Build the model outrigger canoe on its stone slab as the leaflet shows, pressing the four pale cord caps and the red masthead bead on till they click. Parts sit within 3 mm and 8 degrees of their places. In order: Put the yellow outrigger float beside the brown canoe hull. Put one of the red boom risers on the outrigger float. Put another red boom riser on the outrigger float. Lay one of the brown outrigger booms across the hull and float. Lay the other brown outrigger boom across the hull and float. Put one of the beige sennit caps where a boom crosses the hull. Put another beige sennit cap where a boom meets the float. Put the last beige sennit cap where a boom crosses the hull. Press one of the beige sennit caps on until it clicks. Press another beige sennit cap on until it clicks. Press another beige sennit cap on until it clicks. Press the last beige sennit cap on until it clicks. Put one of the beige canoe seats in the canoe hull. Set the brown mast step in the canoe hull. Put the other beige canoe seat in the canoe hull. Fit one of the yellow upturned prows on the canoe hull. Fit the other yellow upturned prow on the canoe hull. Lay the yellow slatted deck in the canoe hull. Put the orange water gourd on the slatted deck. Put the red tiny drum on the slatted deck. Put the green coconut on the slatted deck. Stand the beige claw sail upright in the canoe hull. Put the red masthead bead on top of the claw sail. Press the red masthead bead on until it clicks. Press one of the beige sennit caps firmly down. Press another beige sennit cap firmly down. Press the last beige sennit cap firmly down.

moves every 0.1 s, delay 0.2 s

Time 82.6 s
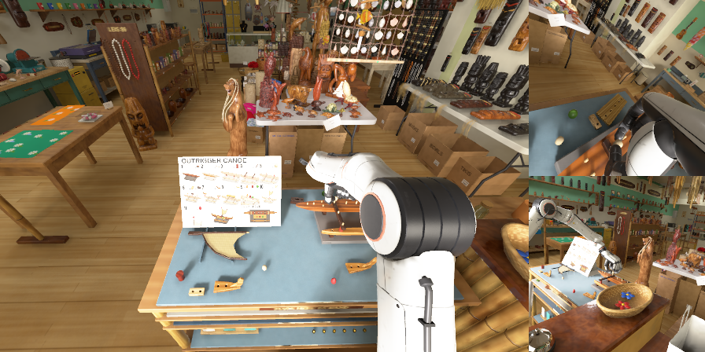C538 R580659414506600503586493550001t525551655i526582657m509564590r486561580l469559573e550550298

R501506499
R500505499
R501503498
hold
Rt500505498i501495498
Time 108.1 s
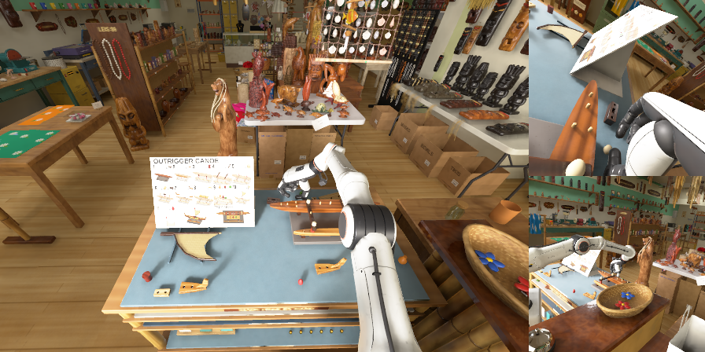C538 R538675434499600500406500534010t524545655i525589657m509562605r486557594l470555585e559593327

R501515498
R501518499
R500514499
R500507499
hold
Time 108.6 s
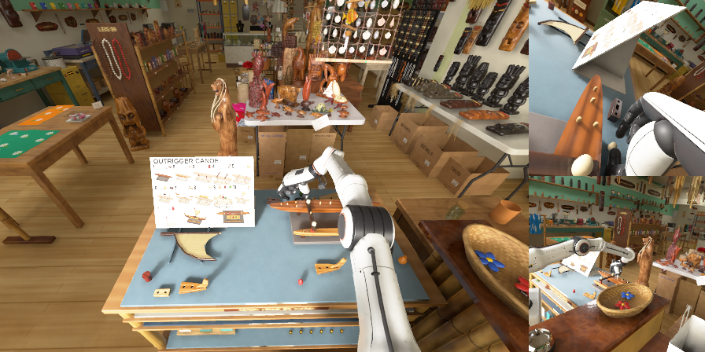C538 R538680434499600499406500534010t524545655i525589657m509562605r486557594l470555585e559595327

hold
hold
Rt500503500i500497500
Rt500505500i500495500
Ri500495500
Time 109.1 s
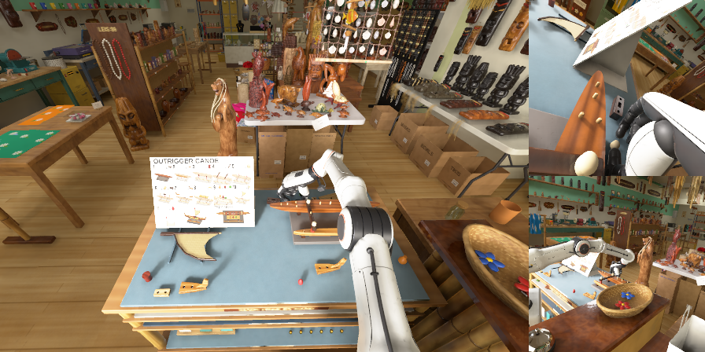C538 R538682434499600500406500534010t524545655i525589657m509562605r486557594l470555585e559596328

Rt500503500i501495500
Rt500503500i501494500
Ri500498500
Rt500501498i500497498m500500499r500500499l501500499
Rt501504497i501495496m500500496r500500496l501501497
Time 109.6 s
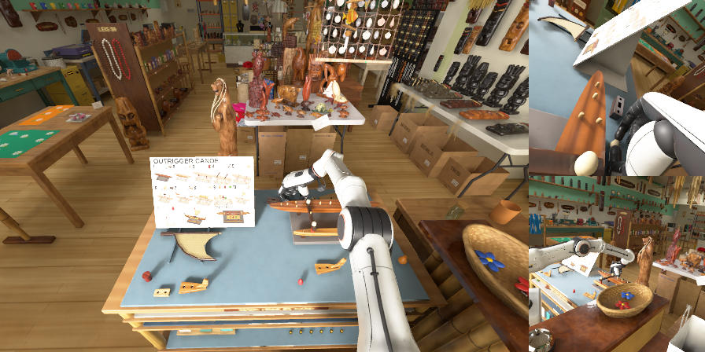C538 R538682434499600500406500534001t524550655i526582658m509562605r486557594l470555585e559596328

R501498498t502507496i502492495m500499495l501501496
R501491498t501507497m500500495r500500496l501501496
R502482498t501508497i501492497m500500495r500500496l501501496
R507472496m500500496r500500496
R514466493500501499500t501508497m500500496r500501496l500501497
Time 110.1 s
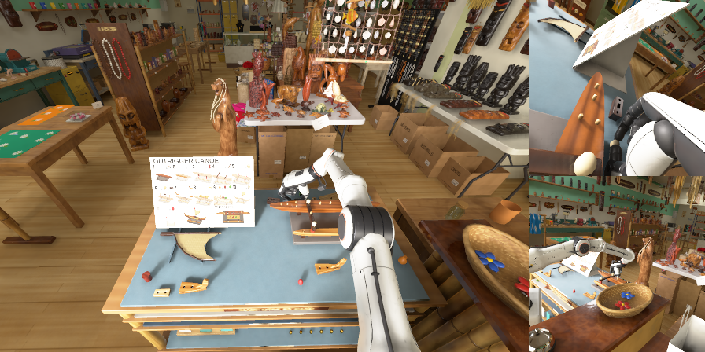C538 R538681434499600500406500534000t525550654i526581656m509561600r486557590l470556580e559595327

R522465490499502499500t501509497m500500496r500501496l500501497
R529469487499503499500m500500496r499501496l500501497
R537475486499504499500t501509496i502492496m500500496r499501496l500501497
R542479483499504499500
R545484482498504498500m500502498r500502498l500501498
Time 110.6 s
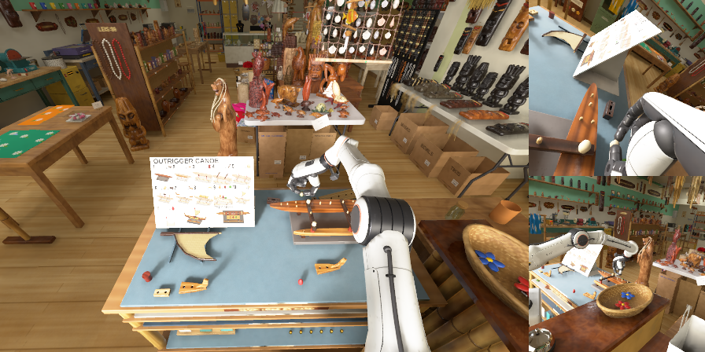C538 R549664430501600500407501537000t525551654i526580657m509562593r486558583l470558575e562583323

R547487481498505498500
R548489481498505498500
R549490480498504498500m500501499r499502499
R545492482499504498500
R537497485499504498500
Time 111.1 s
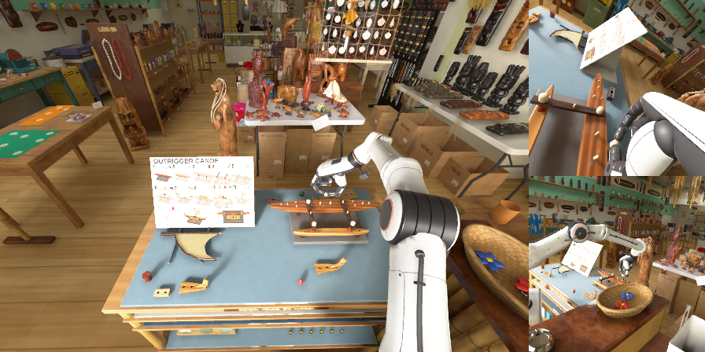C538 R574656420503600498411504545000t525551654i527580657m509564590r486560580l469559572e571572315

R525501490
R514506494499501499500
R505505497
R501501498
hold
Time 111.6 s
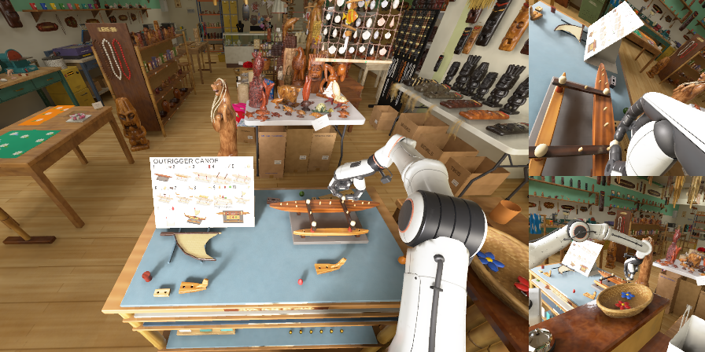C538 R588657415505600497413506550000t525551654i527580657m509564589r485561580l469559572e577570311

hold
R500502499
R500505499
R500507499
R500507499
